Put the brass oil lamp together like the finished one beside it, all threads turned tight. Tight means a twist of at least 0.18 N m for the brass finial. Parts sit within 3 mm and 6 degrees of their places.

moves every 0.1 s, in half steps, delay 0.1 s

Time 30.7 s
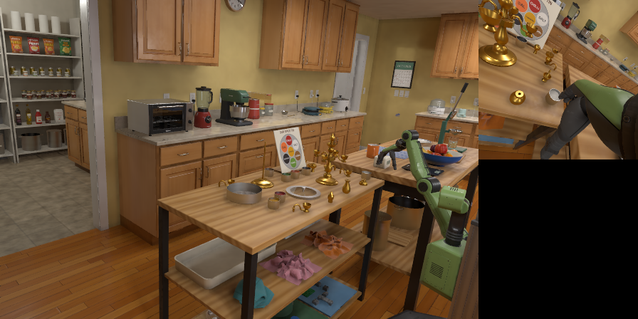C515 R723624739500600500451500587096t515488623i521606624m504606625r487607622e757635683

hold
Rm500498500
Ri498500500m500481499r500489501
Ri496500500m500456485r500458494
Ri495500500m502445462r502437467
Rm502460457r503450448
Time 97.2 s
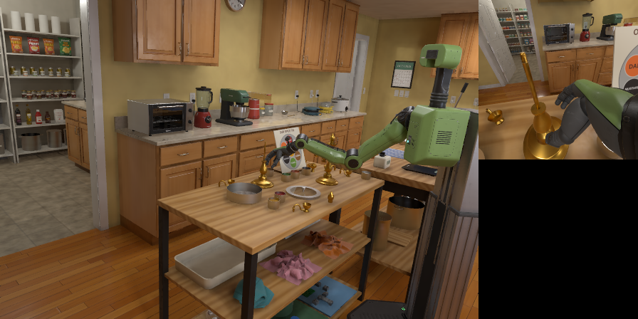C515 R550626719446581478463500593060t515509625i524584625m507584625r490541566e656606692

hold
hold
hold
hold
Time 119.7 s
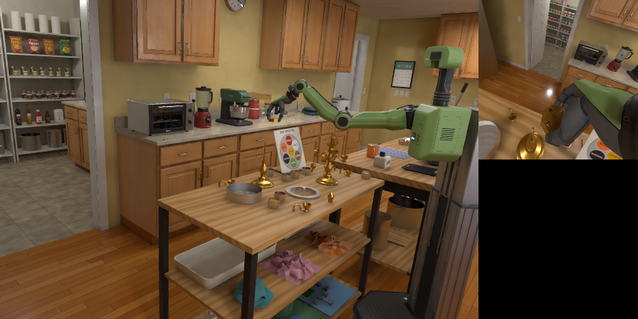C515 R551564724479595476428501569054t516510624i524578626m505580625r490543556e640557706

R503582498502502499500
R506572498502502499500
R506558498
R503534498
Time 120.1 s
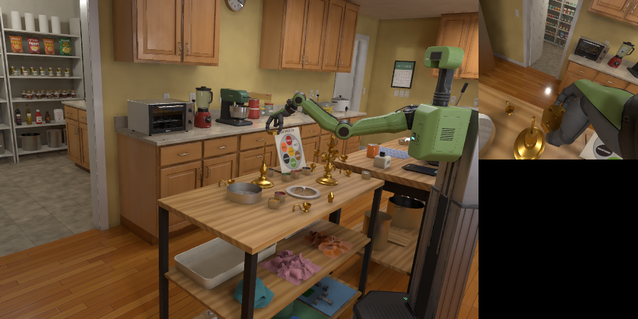C515 R551581724480595478429501570054t515510624i525578626m506580625r490543556e643569705

hold
hold
hold
hold
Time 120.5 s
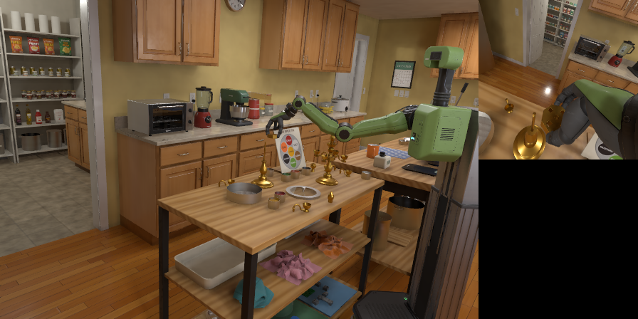C515 R552584723480595478429501570054t515510624i525578626m506580625r490543556e644573705

hold
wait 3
R481498484501494502500
R459498468500488503500
R452498463500488503500
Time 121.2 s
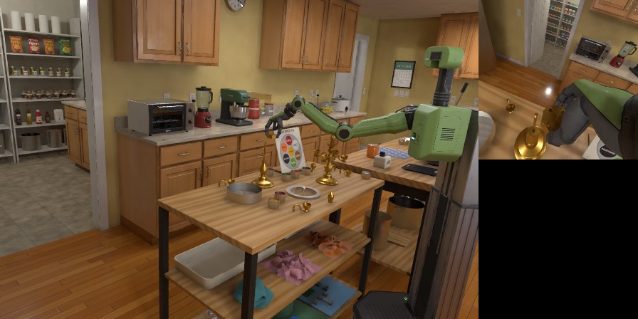C515 R549584722480595478427501568054t515510624i525578626m506580625r490543556e643572705

R462500469500490503500
R476504481
R486508488500496503500
R494512495t503518498i498490498
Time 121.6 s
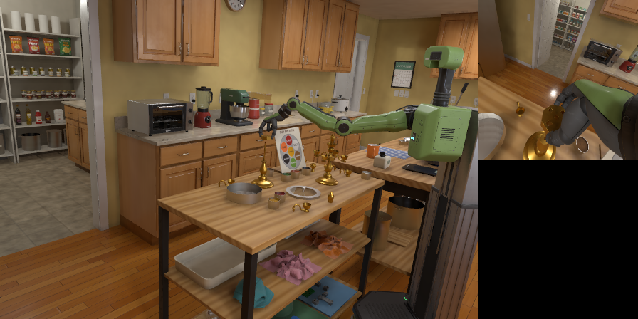C515 R542585716480595476423500563054t515510624i525578626m506580625r490543556e640564701

R498512497
R500512500
R500510500
R503510500
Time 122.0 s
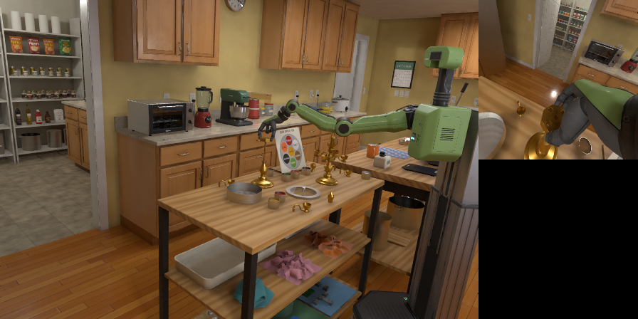C515 R541588716480595476422500563054t516510624i524578625m506580625r490543556e640565700

R503510500500500500500
hold
hold
hold
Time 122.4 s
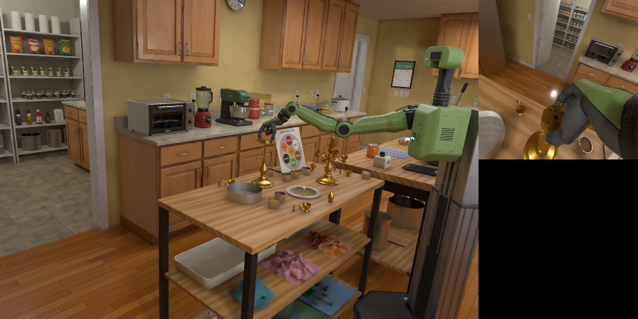C515 R541590716480595476423500563054t516510624i524578625m506580625r490543556e640566700

R502496499
hold
R500510500t500519498
R500536500
R502560499500502500500
R502574499
R502572499
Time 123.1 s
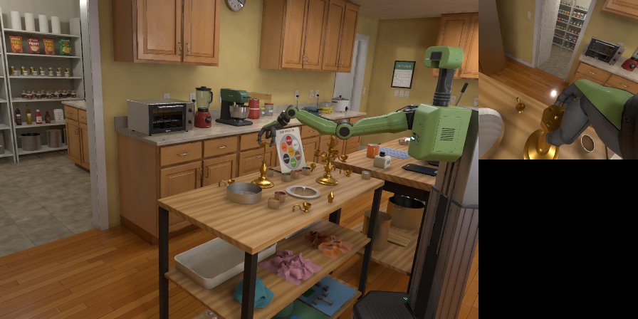C515 R541597716480595476423500564054t515510624i524578625m506580625r490543556e641569700

R502564499
R502550499
R502536499
R500526500
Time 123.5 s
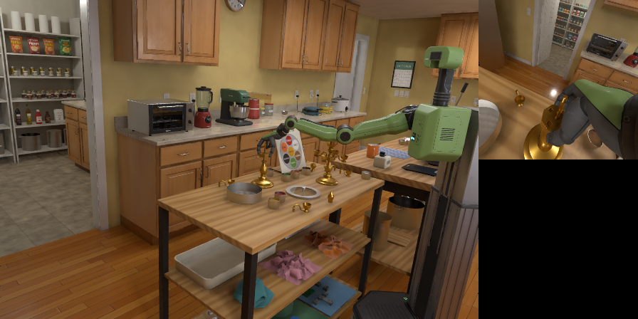C515 R541611716480595476423500564054t515510624i524578625m506580625r490543556e643575700

R500520500500500500500
R502512499
R502504499
hold
